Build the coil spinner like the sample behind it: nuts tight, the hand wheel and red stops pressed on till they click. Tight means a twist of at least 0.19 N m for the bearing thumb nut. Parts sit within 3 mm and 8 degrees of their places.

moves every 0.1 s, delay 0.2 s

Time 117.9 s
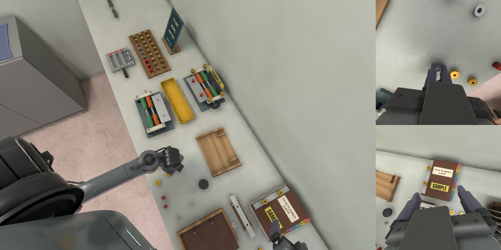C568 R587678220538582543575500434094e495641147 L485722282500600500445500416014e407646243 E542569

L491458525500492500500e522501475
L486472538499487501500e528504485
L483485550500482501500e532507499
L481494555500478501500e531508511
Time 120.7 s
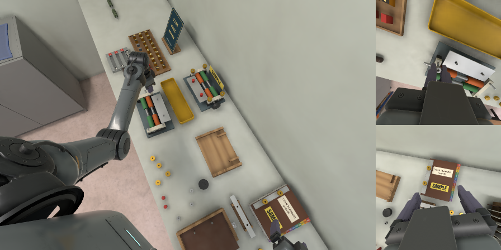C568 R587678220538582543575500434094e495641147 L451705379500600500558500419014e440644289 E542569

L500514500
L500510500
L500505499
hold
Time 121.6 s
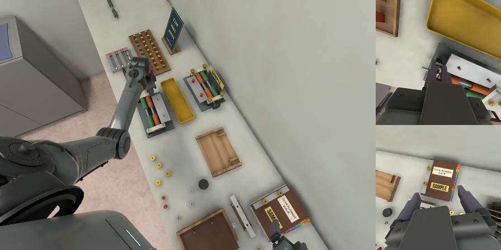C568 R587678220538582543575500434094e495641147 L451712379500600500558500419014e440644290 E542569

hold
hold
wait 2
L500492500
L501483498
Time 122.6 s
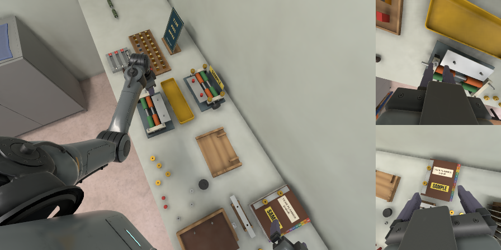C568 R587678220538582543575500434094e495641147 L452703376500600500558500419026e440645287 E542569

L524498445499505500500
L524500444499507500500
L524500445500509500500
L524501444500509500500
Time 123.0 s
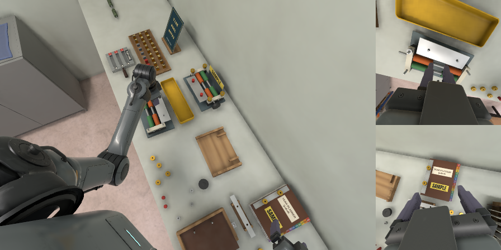C568 R587678220538582543575500434094e495641147 L461699356500600500553500415026e439650271 E542569

L525501444499509500500
L524500445499509500500
L524500445499509500500
L524501445499509500500
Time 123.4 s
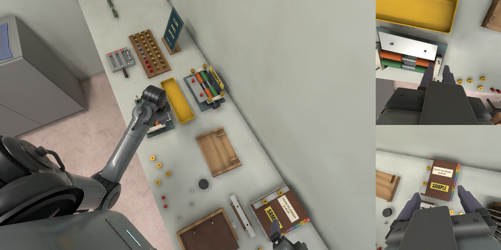C568 R587678220538582543575500434094e495641147 L472699331500600500541501409026e433652252 E542569

L524501445500510499500
L525500445500510499500e472494489
L524500445499509500500
L524500446499509500500
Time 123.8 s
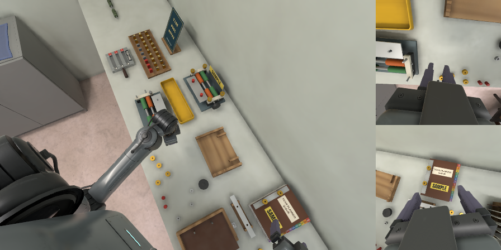C568 R587678220538582543575500434094e495641147 L483699306500600501527500404026e423650240 E542569

L525501446500509500500
L524501445500509500500
L524501446499509500500
L524504447499508500500
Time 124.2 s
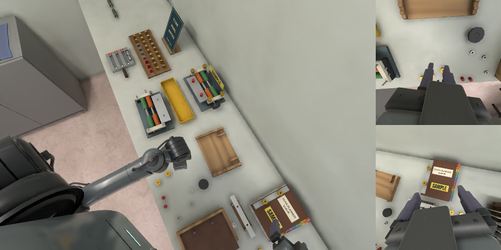C568 R587678220538582543575500434094e495641147 L494699282500600500514501401026e412648243 E542569

L522514453500506500500
L517524463500504500500
L510528478
L505527490
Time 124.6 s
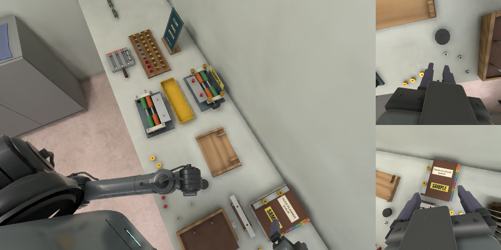C568 R587678220538582543575500434094e495641147 L503703259500600500503500400026e413649252 E542569

L502522497
L501514501
L500507502
hold
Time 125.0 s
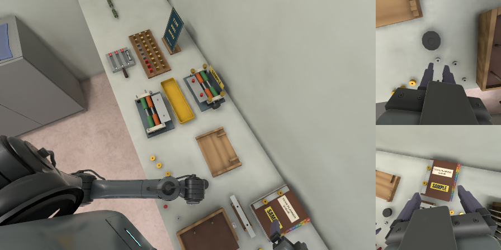C568 R587678220538582543575500434094e495641147 L505713255499600500502500400026e415649254 E542569

hold
hold
L500506500
L500513500
L500519500
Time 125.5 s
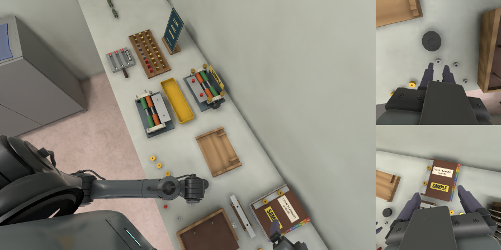C568 R587678220538582543575500434094e495641147 L505714255500600500502500400026e416649254 E542569

L500522500
L500519500
L500513500
L500506500
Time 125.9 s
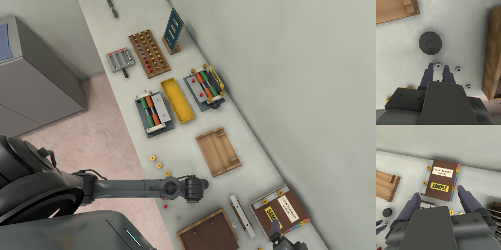C568 R587678220538582543575500434094e495641147 L505722255499600500502500400026e417650254 E542569

hold
hold
L500500500500500500474
hold
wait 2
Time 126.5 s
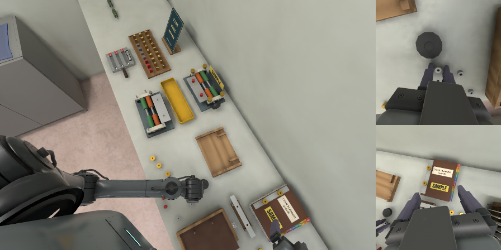C568 R587678220538582543575500434094e495641147 L505726255500600500502500400026e417650255 E542569

hold
hold
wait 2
L500493500
L500484500
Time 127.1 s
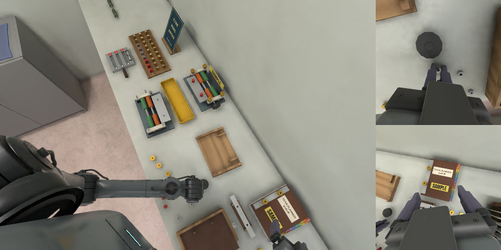C568 R587678220538582543575500434094e495641147 L505726255500600500502500400014e417650255 E542569

L500470500
L499459502
L494455511500499500500
L487458521500498500500
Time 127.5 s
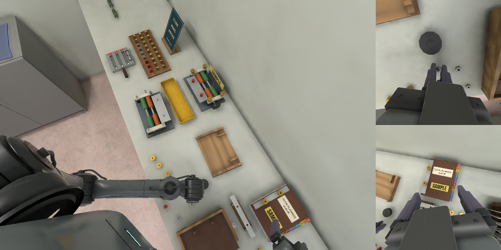C568 R587678220538582543575500434094e495641147 L505718255500600500502500400014e416650254 E542569

L479470533500495500500
R500500500 L474484542500493500500
L471494547500491501500
L470499549501489501500
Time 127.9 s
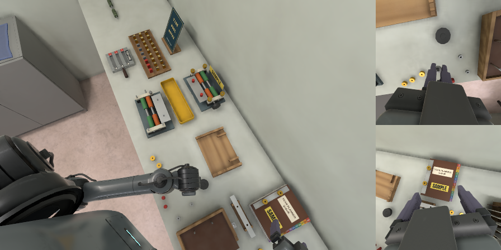C568 R587678220538582543575500434094e495641147 L500701264501600500506500400014e410648249 E542569

L470500550501489500500
L469501550501489500500
L469501549501488501500
L470500550501488501500
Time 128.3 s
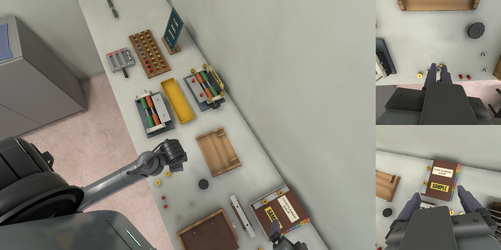C568 R587678220538582543575500434094e495641147 L487699285500600499521499402014e410646238 E542569

L470500551500488500500
L470501550500488500500
L470501550501489501500
L470500550501489501500
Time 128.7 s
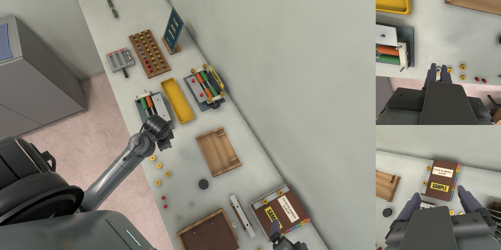C568 R587678220538582543575500434094e495641147 L473699307500600499538499408014e420648234 E542569

L470500550500488500500
L470501550500488500500
L470501550501489500500
L469500550501489501500
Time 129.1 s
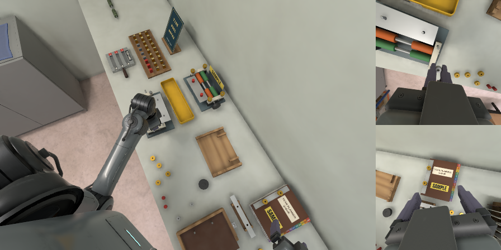C568 R587678220538582543575500434094e495641147 L460699328500600499554499416014e431651243 E542569

L470499550500490501500
L471499549500491500500
L472500547501493500500
L473501543501495500500
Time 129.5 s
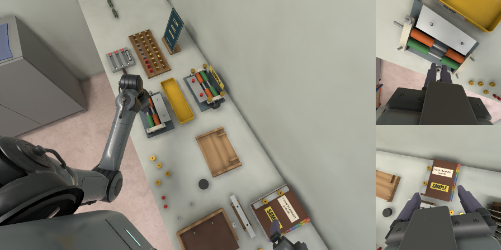C568 R587678220538582543575500434094e495641147 L447699350500600499567499426014e435651261 E542569

L479504534
L486508524
L493511512
L497510504
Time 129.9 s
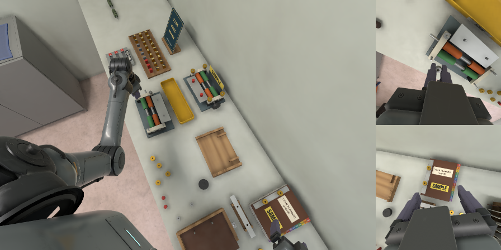C568 R586678220538582543575500434094e495641147 L435700368501600500572499431014e435648278 E542569

L499506500
hold
hold
hold
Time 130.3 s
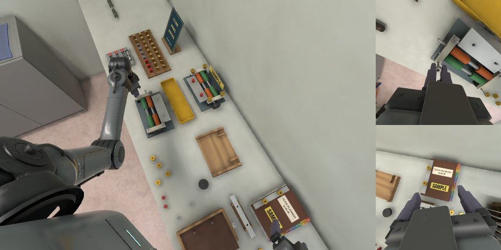C568 R587678220538582543575500434094e495641147 L433704372501600500572500431014e435647281 E542569

hold
L500505500
L500510500500499501500
L500514500
L499515500500500500500
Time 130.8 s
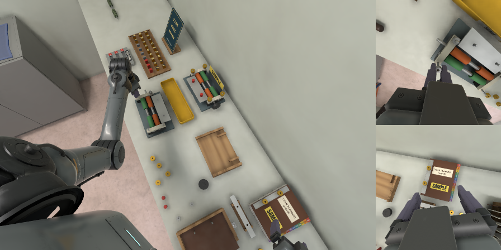C568 R587678220538582543575500434094e495641147 L433705372500600500572500431014e435647281 E542569

L499514500
L500510500
L501507500
hold
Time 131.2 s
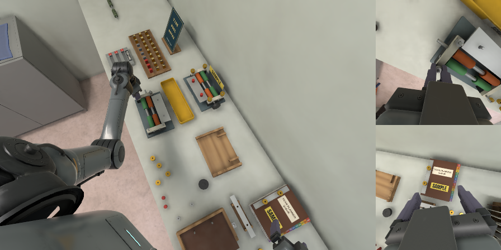C568 R587678220538582543575500434094e495641147 L433711372500600500573500431014e435647282 E542569

hold
L501504500
L502501501
L501501501
L500500500
L499499500
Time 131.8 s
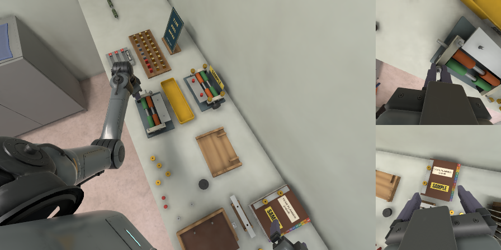C568 R586678220538582543575500434094e495641147 L433711372500600500573500431014e435647282 E542569

L498499499
L499500499
L501500500
hold
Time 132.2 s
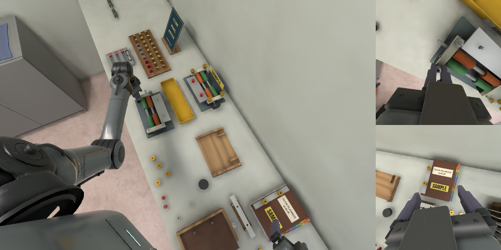C568 R587678220538582543575500434094e495641147 L433711372500600500573500431014e435647281 E542569

L502500500
L501500500
L500500501
L499500501
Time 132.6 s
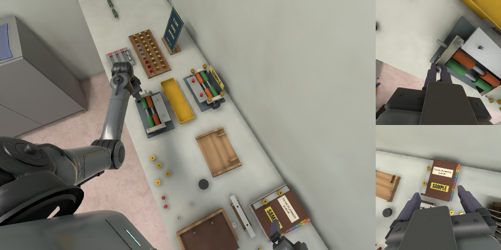C568 R587678220538582543575500434094e495641147 L433711372500600500573500431014e435647281 E542569

L498500501
L499500500
L500501500
L500503500
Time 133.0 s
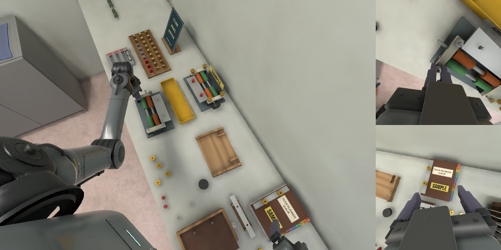C568 R587678220538582543575500434094e495641147 L433711372500600500573500431014e435647282 E542569

L500504500
L500503500
hold
hold
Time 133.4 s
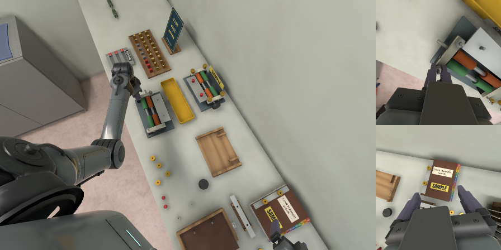C568 R587678220538582543575500434094e495641147 L433712372500600500573500431014e435647282 E542569

L500501500500500500512
hold
hold
hold
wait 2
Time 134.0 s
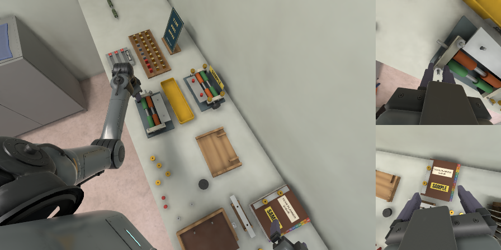C568 R587678220538582543575500434094e495641147 L433712372500600500573500431026e435647282 E542569

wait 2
L501492499
L501483498
L505474491
L510470482500501500500
L518479467500504500500
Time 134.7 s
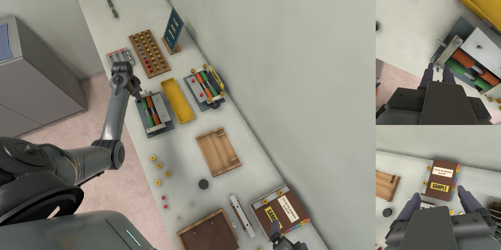C568 R587678220538582543575500434094e495641147 L433709371500600500573500431026e435647281 E542569

L525491454499506500500
L528498447499509500500
L529500446500513500500
L529500446500516500500
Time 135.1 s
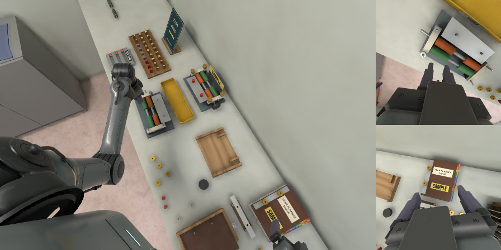C568 R587678220538582543575500434094e495641147 L441699358500600500569500428026e435651268 E542569

L530501446499518500500e490498455
L530501447499518499500e487496459
L529500448500518499500e484493462
L529500447500518500500e480491466
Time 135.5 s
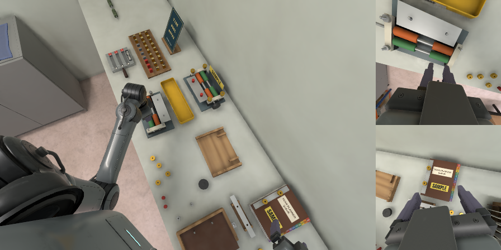C568 R587678220538582543575500434094e495641147 L454699334499600500551501414026e432651246 E542569

L529501447499518500500e476490473
L529501447499519500500e472490481
L529500447500519500500
L529500447500518499500
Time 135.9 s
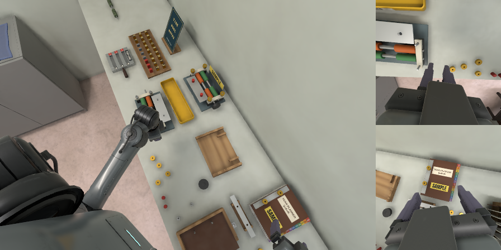C568 R587678220538582543575500434094e495641147 L467699311500600500525500403026e422648232 E542569

L529501448499518499500
L530501447499519500500
L530500447500519500500
L530500448500518500500
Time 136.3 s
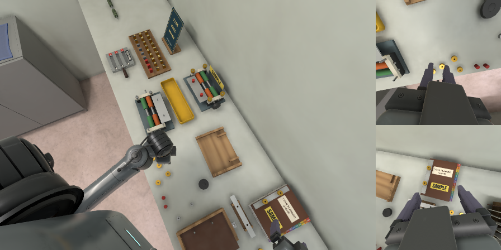C568 R587678220538582543575500434094e495641147 L480699287500600500497500400026e408644232 E542569

L529501448499518500500
L530502448499516500500
L529505448499514500500
L525514455500510500500
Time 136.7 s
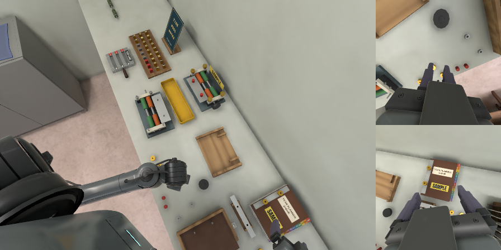C568 R587678220538582543575500434094e495641147 L493699264500600501470500405026e404645246 E542569

L521524464500507500500
L513528479
L506527490
L502521498499501499500
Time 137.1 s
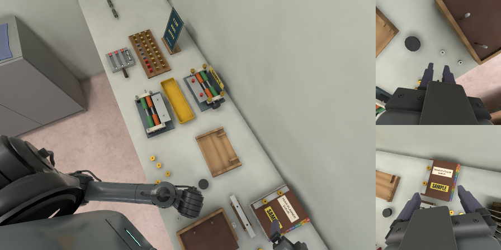C568 R587678220538582543575500434094e495641147 L504705243500600501455500411026e414649255 E542569

L500515501
L500508501500500500500
hold
hold
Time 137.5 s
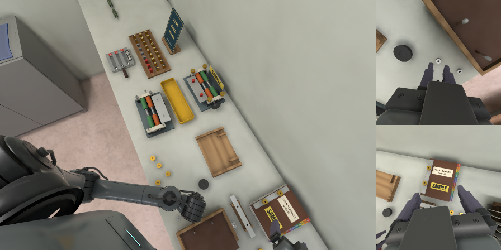C568 R587678220538582543575500434094e495641147 L505714241500600500453500412026e417650257 E542569

hold
L500506500
L500513500
L500519501
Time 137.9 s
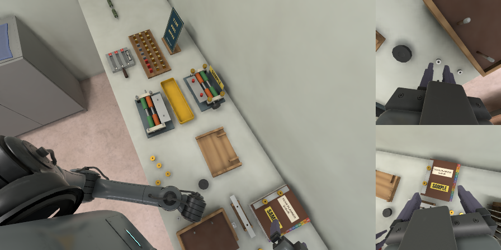C568 R587678220538582543575500434094e495641147 L505714241500600500453500412026e417650257 E542569

L500522501
L500519500
L500512500
L500506500
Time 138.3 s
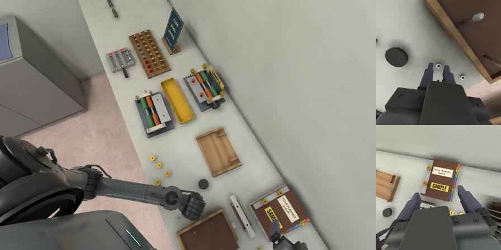C568 R587678220538582543575500434094e495641147 L505722241500600500453500412026e419650259 E542569

hold
hold
hold
L500500500500500500474
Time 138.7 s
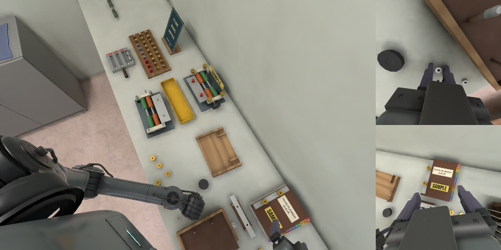C568 R587678220538582543575500434094e495641147 L505726241500600500453500412026e420650260 E542569

hold
hold
hold
hold
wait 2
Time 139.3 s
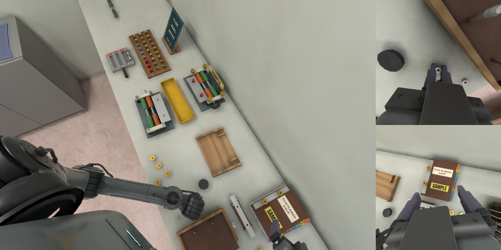C568 R587678220538582543575500434094e495641147 L505726241500600500453500412014e420650260 E542569

hold
L500493499
L500484500
L500471501
L499459503
L496454510500499500500
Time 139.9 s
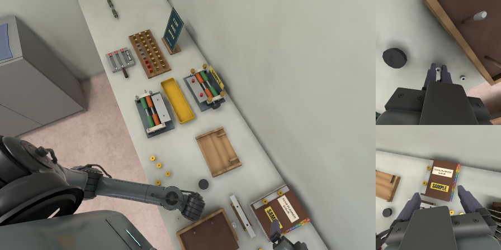C568 R587678220538582543575500434094e495641147 L505721241500600500453500412014e419650259 E542569

L492457521500497500500
L486470536500495501500
L482484547500494501500
L480494552501493500500
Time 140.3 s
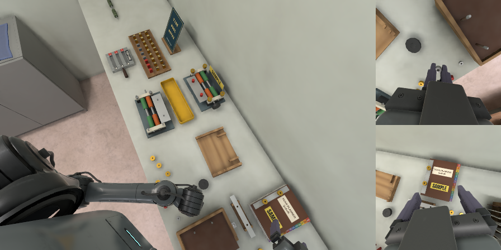C568 R587678220538582543575500434094e495641147 L503702248501600499456500410014e413649253 E542569

L479498554501493500500
L479500555501493500500
L480501554501492500500
L480501554501492500500
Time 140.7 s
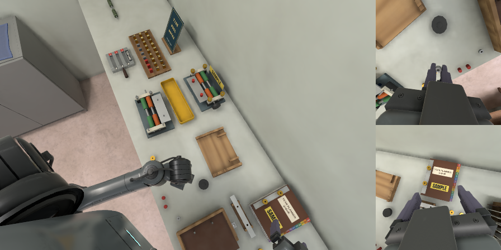C568 R587678220538582543575500434094e495641147 L494699270500600499465499406014e409647242 E542569

L479501555500492501500
L480500555500492501500
L480500555501492500500
L480500555501493500500
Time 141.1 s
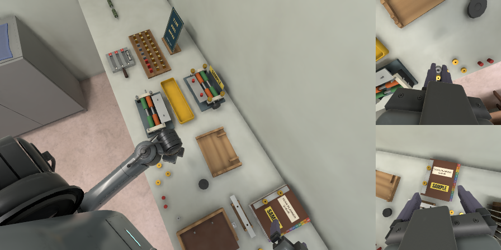C568 R587678220538582543575500434094e495641147 L484699294500600499477499403014e417647233 E542569

L480500555501493500500
L481500553501494500500
L482501548501496500500
L486505538
